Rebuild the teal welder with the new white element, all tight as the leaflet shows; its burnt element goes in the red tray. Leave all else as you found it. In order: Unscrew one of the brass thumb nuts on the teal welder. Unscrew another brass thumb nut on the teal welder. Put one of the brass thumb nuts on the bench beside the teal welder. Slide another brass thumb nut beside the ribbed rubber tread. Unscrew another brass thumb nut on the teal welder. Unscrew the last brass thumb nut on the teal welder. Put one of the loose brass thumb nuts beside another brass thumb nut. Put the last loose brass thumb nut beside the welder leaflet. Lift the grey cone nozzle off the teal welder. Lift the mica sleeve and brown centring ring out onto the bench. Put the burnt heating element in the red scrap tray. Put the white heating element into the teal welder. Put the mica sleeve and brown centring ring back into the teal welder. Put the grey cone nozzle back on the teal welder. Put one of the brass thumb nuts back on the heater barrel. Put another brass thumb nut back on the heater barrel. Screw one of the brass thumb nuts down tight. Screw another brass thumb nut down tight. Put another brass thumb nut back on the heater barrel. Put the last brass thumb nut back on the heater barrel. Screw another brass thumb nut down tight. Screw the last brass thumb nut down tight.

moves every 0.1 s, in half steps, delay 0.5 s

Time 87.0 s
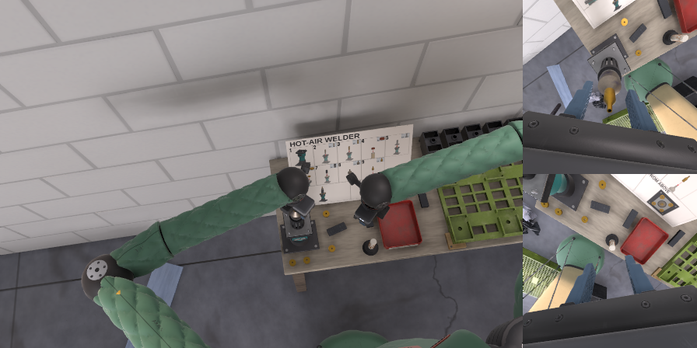C567 R540832344500600500561500579046e660747363 L486825348500600500579500438051e376764288

L499498496501500499478
hold
hold
hold
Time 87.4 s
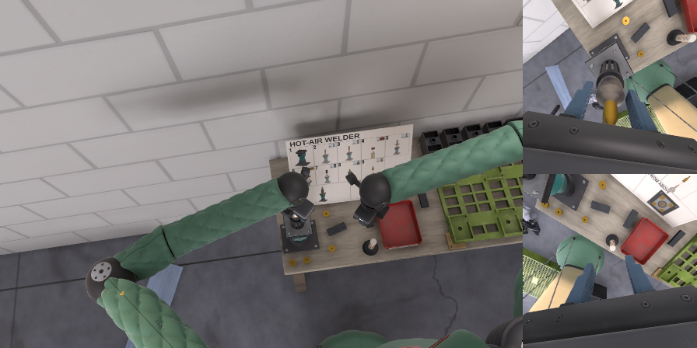C567 R539832344500600500561500579046e660747363 L486832348500600500579500438051e376767287

hold
hold
L499496499
hold
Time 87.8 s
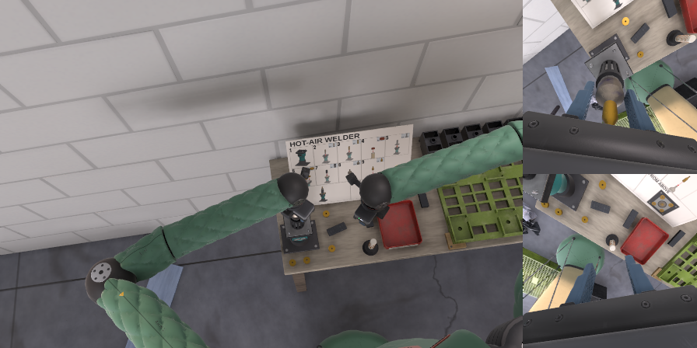C567 R540832344500600500561500579046e660747363 L486832348500600500579500438037e376768287

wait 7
L499484496
L499472496
L497458497
L499448499
L499436499
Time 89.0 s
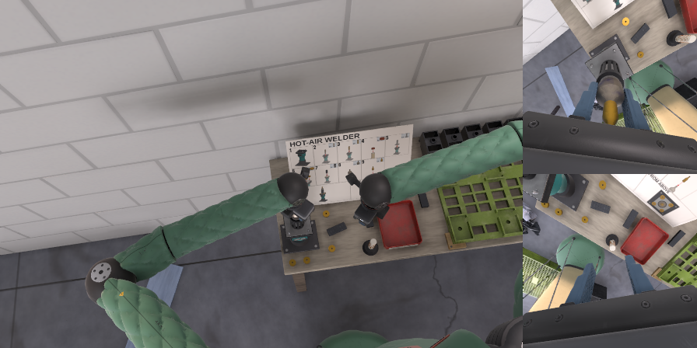C567 R540832344500600500561500579046e660747363 L486832348500600500579500438037e376768287

R496496496 L500430497e498462510
R478494494 L499426499
R456492491 L499428496
R428484493 L496428496
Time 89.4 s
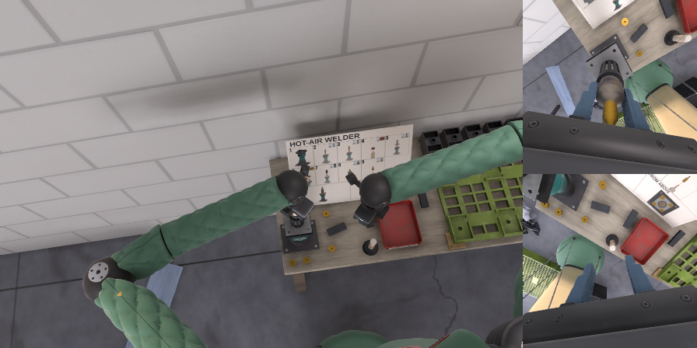C567 R540832344500600500561500579046e660747363 L485827348500600500579500438037e376766287

R407478497e399500542 L487434498
R394480503e389494543 L453452500
R394486506 L417474498
R394492506 L397488498
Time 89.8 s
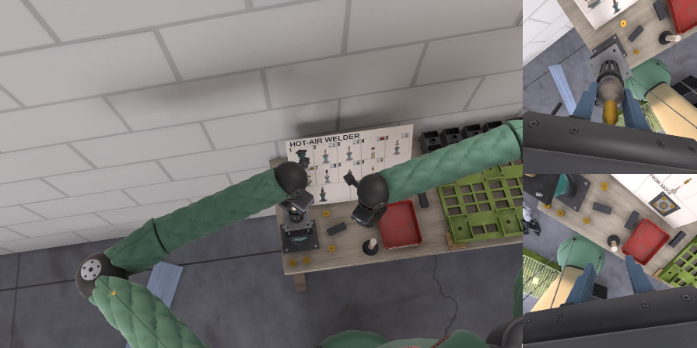C567 R537831344500600500561500579046e658747364 L486812348500600500579500438037e375758288

R391494506 L392490499
R398500508e396514517 L397494501e461492432
R406504508e402510512 L399494503e464490435
R433514507e428514507 L401494505e470494438
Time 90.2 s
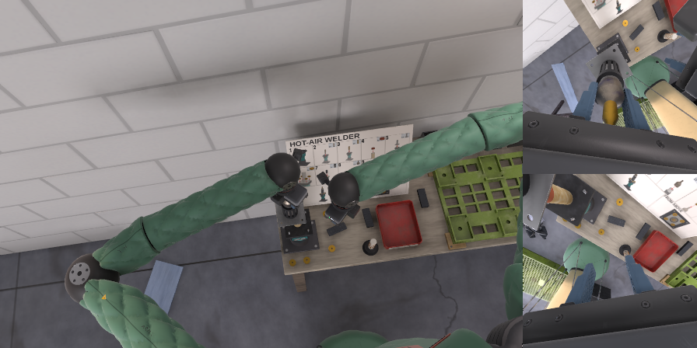C567 R517828345500600500561500579046e639746372 L479802348500600500579500438037e372751286

R463522504 L405498504e475498444
R490514501 L426498500e483500458
R501502499 L449496498e490500471
L477496496
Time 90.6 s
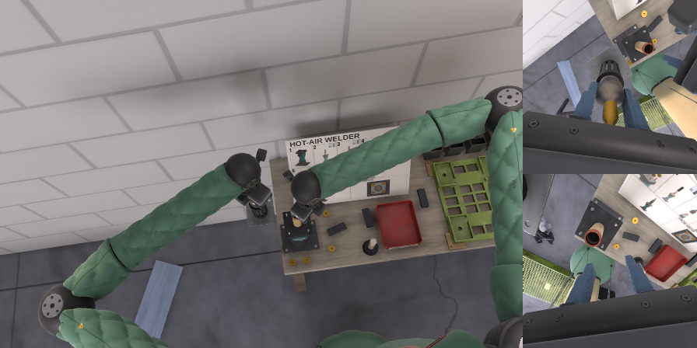C567 R494828347501600500562500579046e616748378 L456801349501600500578500438037e361750269

hold
hold
hold
L501494499
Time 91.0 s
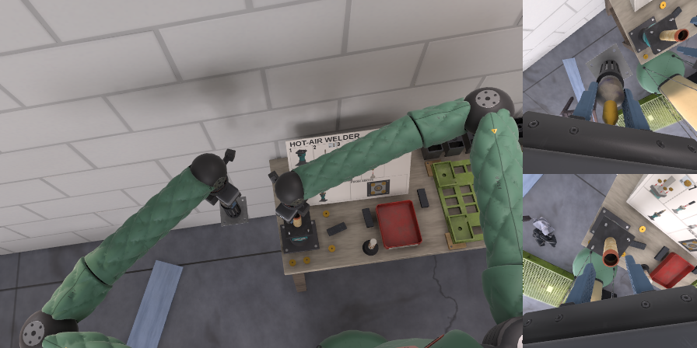C567 R486832348500600500562500579046e606750379 L437801350501600500578499438037e355748256

hold
R504498499 L504494499
L507494499
hold
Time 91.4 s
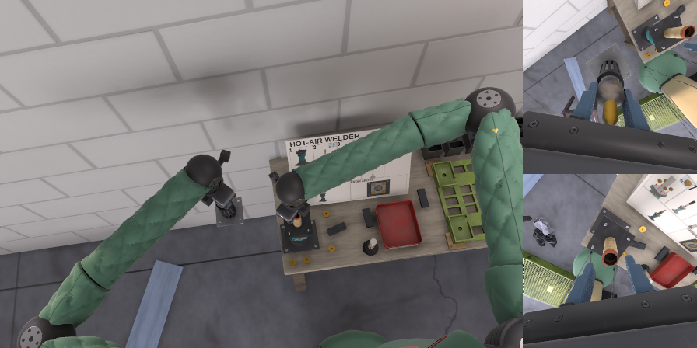C567 R486832348500600500561500579046e606749379 L435801350501600500579500438037e354748253

hold
hold
R503496497
R503502497
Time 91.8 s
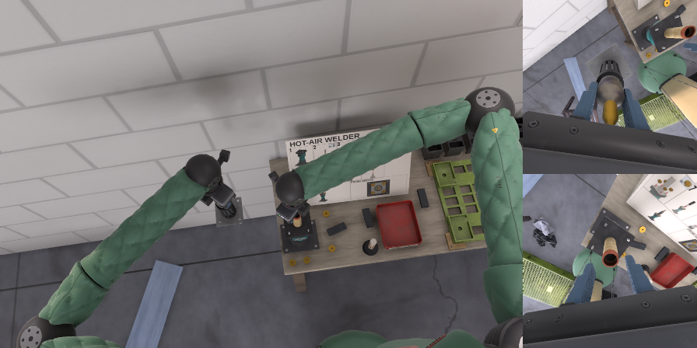C567 R486832348500600500561500579046e606749379 L435801350501600500579500438037e354748253

R503514497500502500500
R503528500
R503538500
R503546500
R503550497
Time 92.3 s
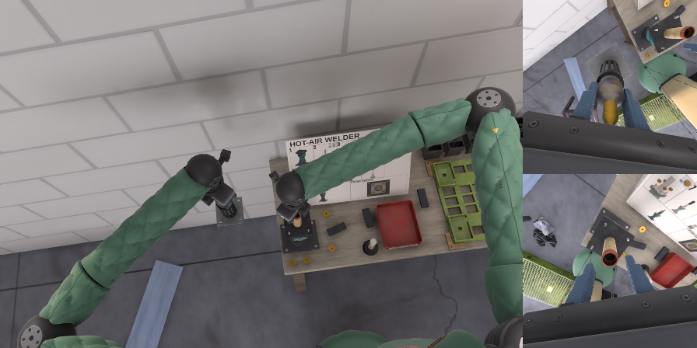C567 R487832348500600500561500579046e606749379 L435801350501600500579500438037e354748253

R503544497
R503532497
R503518497
hold
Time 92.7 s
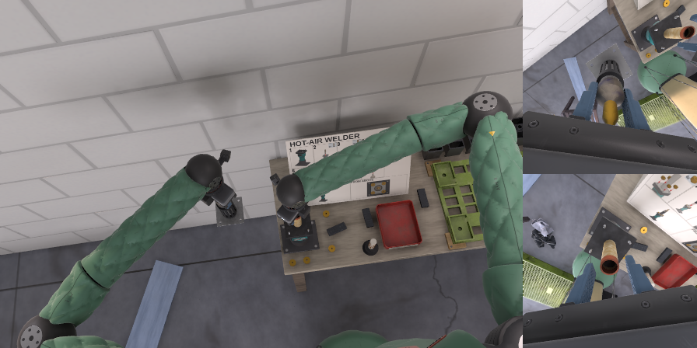C567 R487839348500600500562500578046e606753378 L435801350501600500579500438037e354748253

R503498500
R503496500500500500466
hold
hold
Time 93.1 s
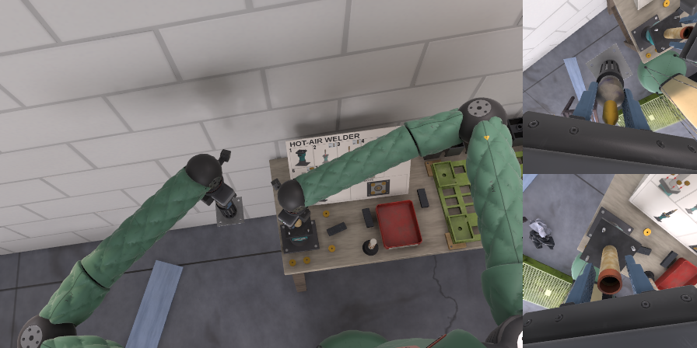C567 R487848348500600500562500578046e605759378 L435801350501600500579500438037e354748253

hold
hold
hold
hold
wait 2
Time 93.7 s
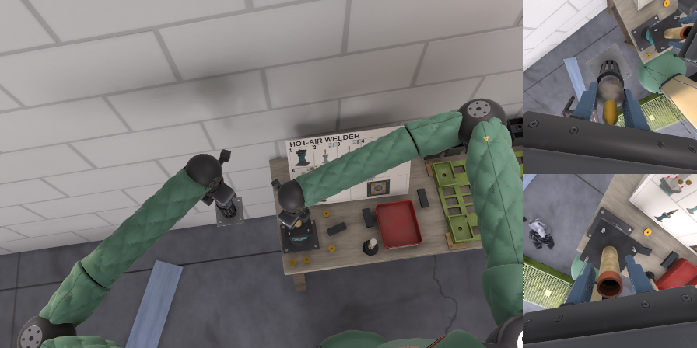C567 R487848348500600500562500578046e605760377 L435801350501600500579500438037e354748253

hold
R503474497
R503452497e500476506
R503438500e501464507
R501436499
R501432499
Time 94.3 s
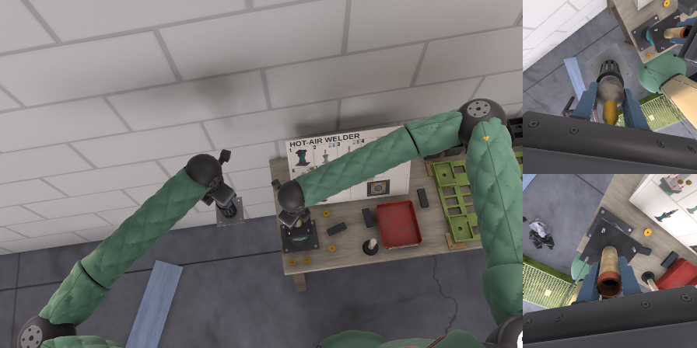C567 R487848348500600500562500578027e605760377 L435801350501600500579500438037e354748253

R504436496
R513442496
R527456494
R558486489e548492496
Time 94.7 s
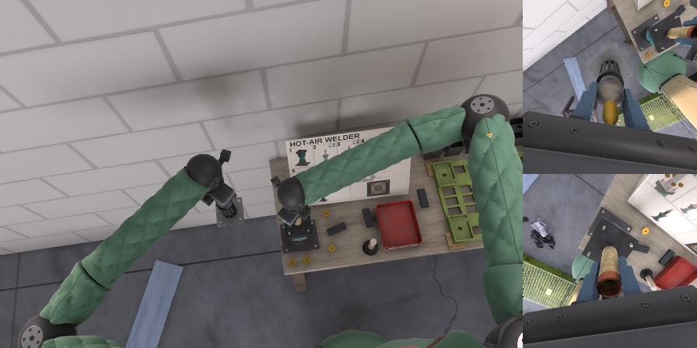C567 R487841348500600500562500578027e606755378 L435802350501600500579500438037e354748253

R586520483e571506491
R597546481
R588558481
R581572482
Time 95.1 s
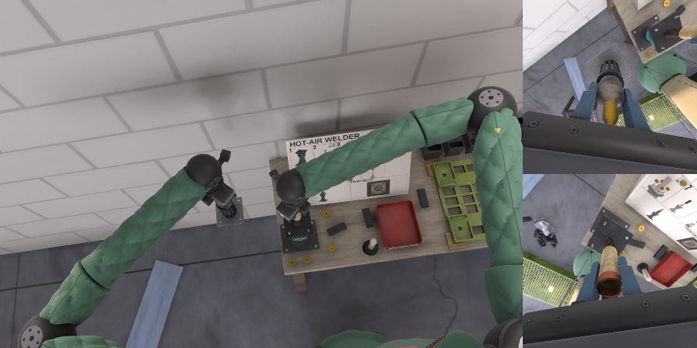C567 R487828348500600500562500578027e607748379 L435801350501600500579500438037e354748253

R571578483
R563586482e546544482
R556592484e537548482
R544594486e528552483
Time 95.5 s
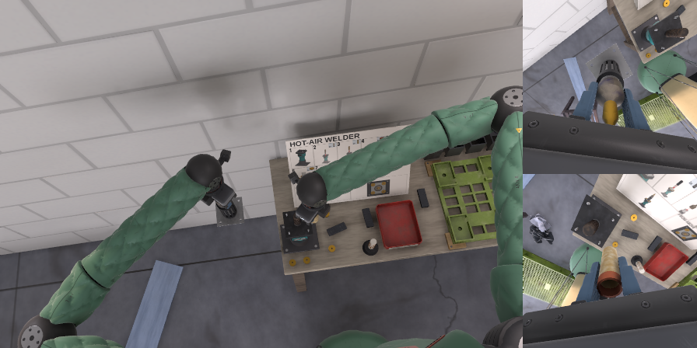C567 R502830345500600500562500578027e622748377 L435801350501600500579500438037e354748253

R540600487e518554484
R532604490e508556485
R524606491e501556486
R514602492e489554488
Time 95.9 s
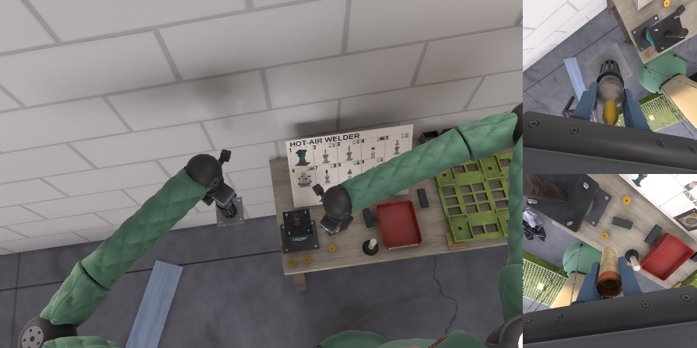C567 R518848341500600500562500578027e635758372 L435801350501600500579500438037e354748253

R509598492e482554489
R504580493e483546491
R502556496e486534494
R501526499e490516498
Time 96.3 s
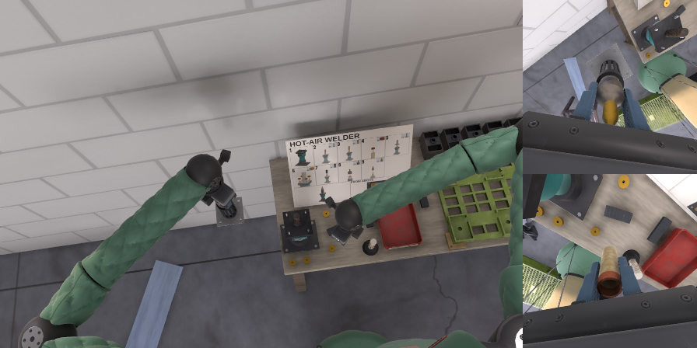C567 R526869339500600500562500578027e640769368 L435801350501600500579500438037e354748253

hold
hold
hold
R501506499
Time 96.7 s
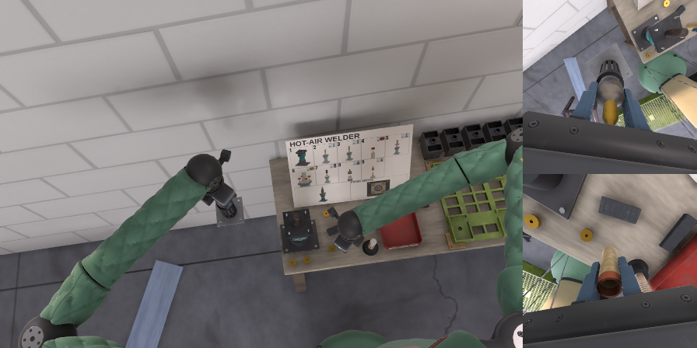C567 R528890338501600500562500578027e637780366 L435801350501600500579500438037e354748253

R501512499
hold
R503500500500500500520
hold
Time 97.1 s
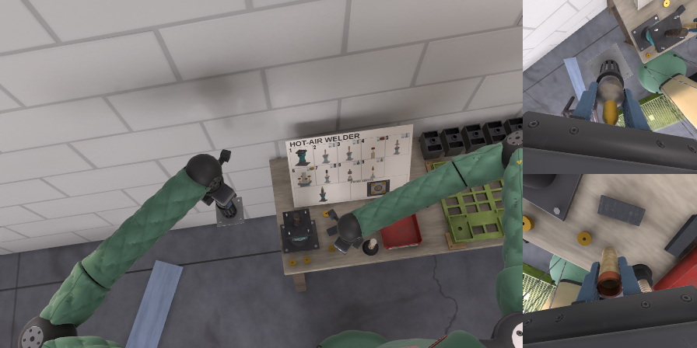C567 R528894338500600500562500578027e637782365 L435801350501600500579500438037e354748253

hold
hold
hold
hold
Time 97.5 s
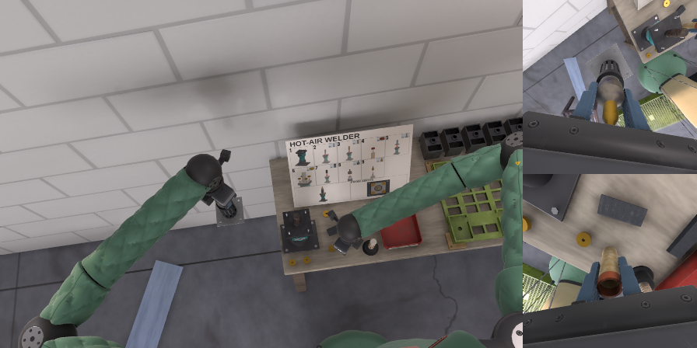C567 R528896338500600500562500578027e636783365 L435801350501600500579500438037e354748253

R501478499
R501456499
R503440497e508468509
R502438496500500503500e508466509
R496432498504500507500e511468506
R487426498509500513496e518472502
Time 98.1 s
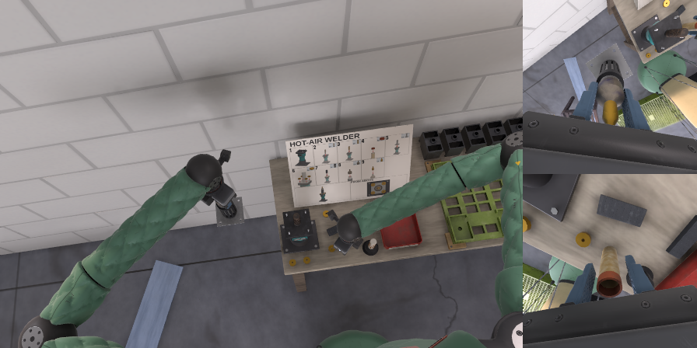C567 R528896338500600500562500578047e636783365 L435801350501600500579500438037e354748253

R469416499522500526500e527480497
R455412498531500539495e532494490
R443410501536500548500e532510484
R440416504539500551500e529524481
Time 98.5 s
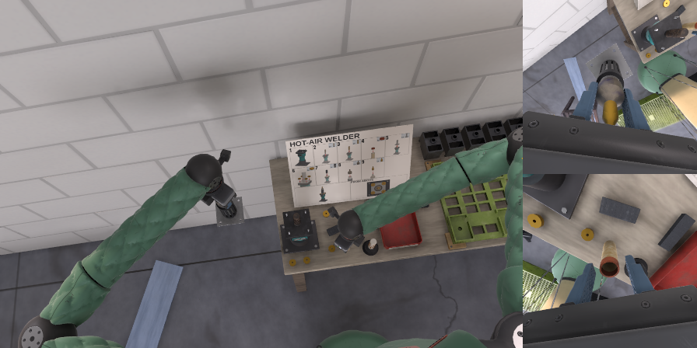C567 R528885338500600500562500578047e639777366 L435801350501600500579500438037e354748253

R435422506539500551500e518536481
R430426510539500551500e508548479
R420430517539500551500e492556483
R414438520536500548497e475562485
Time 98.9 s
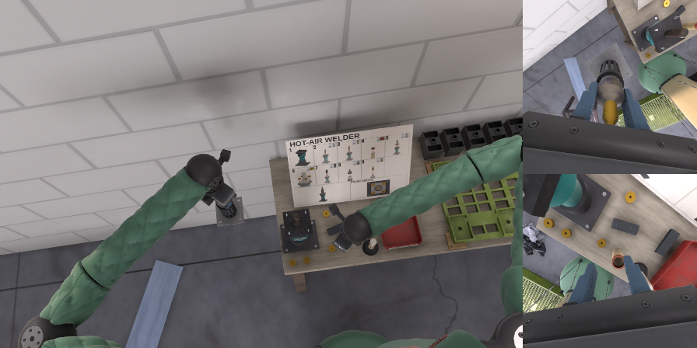C567 R521868338482597514562500578042e645773365 L435801350501600500579500438037e354748253

R418466527527500535500e465556492
R431496531518500522500e460540499
R451514529509500513500e465524503
R468516521e474514505
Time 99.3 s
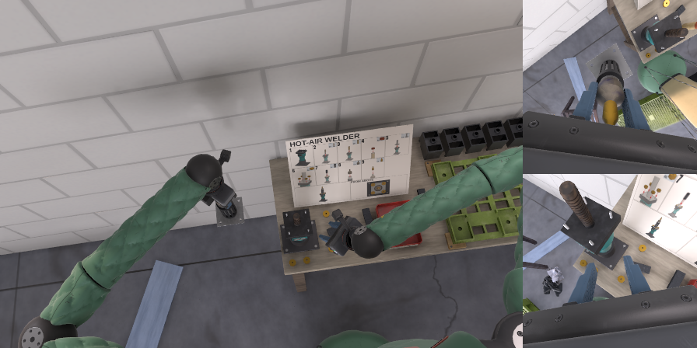C567 R507851340450577540562500578042e649780361 L435801350501600500579500438037e354748253

R488512511
R499504501500500500473
hold
hold
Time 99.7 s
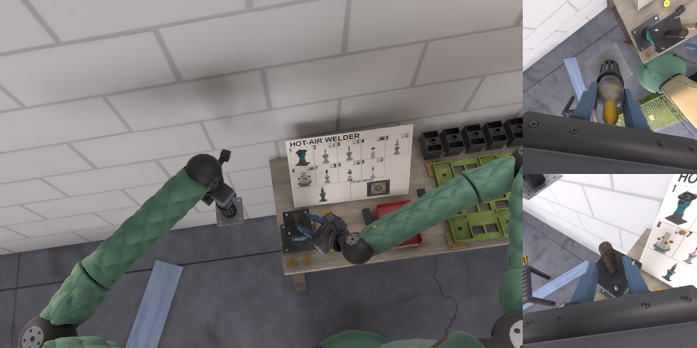C567 R490844346433552553562500578039e642791360 L435801350501600500579500438037e354748253

hold
hold
hold
R501486499
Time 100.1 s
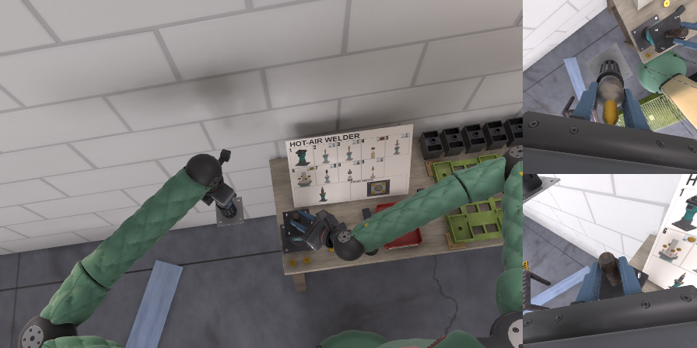C567 R486846349432550554562500578021e639793360 L435801350501600500579500438037e354748253

R504474499
R510460499
R523458504499500499500e517464509
R556472513492500488500e544438509
R590494526484500480500e569418504
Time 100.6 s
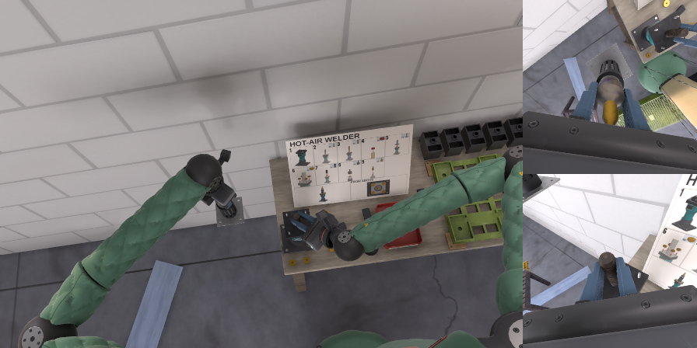C567 R486846349432550554562500578020e639793360 L435801350501600500579500438037e354748253

R607514527476500471500e574410500
R611526525472500464500e562408499
R610534521468500456500e547408503
R611544520464500452500e531408507
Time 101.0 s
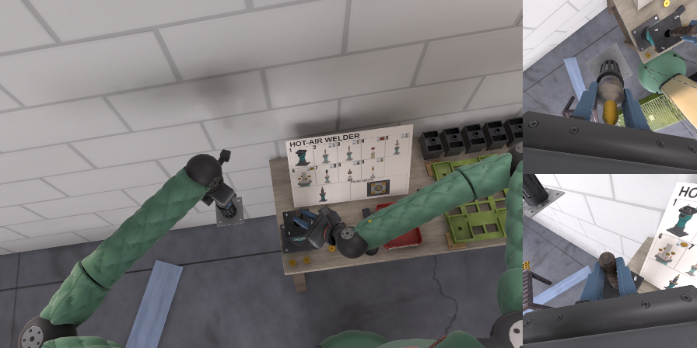C567 R489839350433552553562500578020e641789361 L435801350501600500579500438037e354748253

R610552515461500449500e514422509
R606558514461500449500e498436513
R603562508459500448500
R602566507459500448500
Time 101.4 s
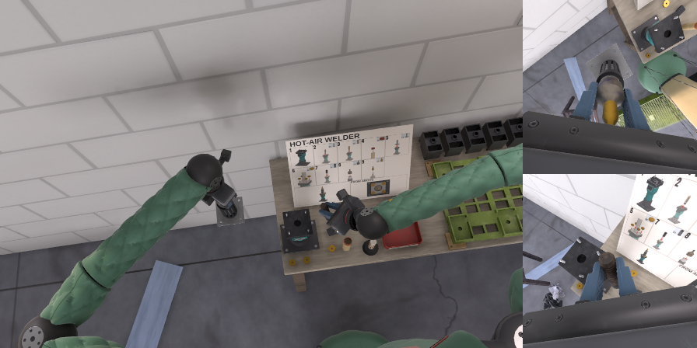C567 R511843355447574542562500578020e656771360 L435801350500600500579500438037e354748253

R597570505459500448500
R592574502462500451500
R585578500465500453500e444520525
R579582500468500456500e438530525
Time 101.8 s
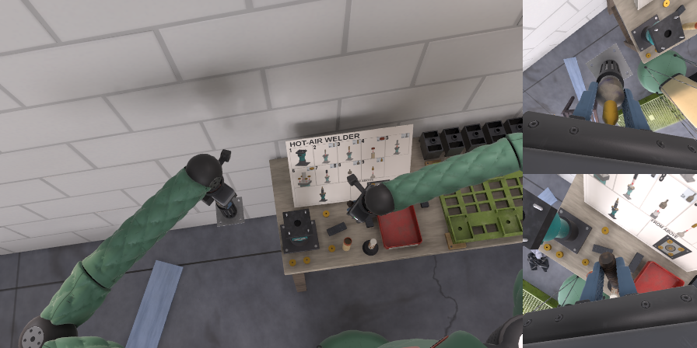C567 R534855358477596518562500578020e662755361 L435801350501600500579500438037e354748253

R569584498473500462500e437544520
R560582496477500469500e443552515
R543570496485498481500
R526552498495498491500
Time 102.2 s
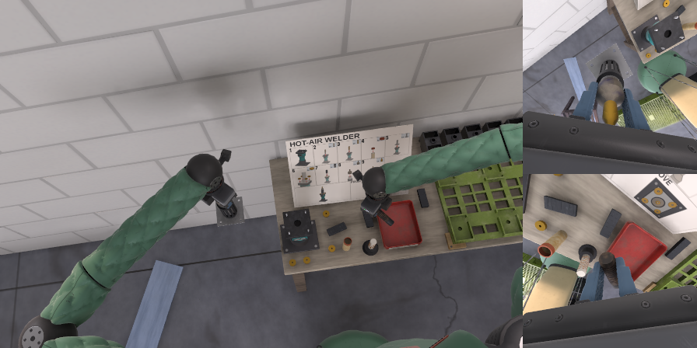C567 R554871359513598489563501578020e657753364 L435801350500600500579500438037e354748253

R513528496500500497500
hold
R501498499500500500500
hold
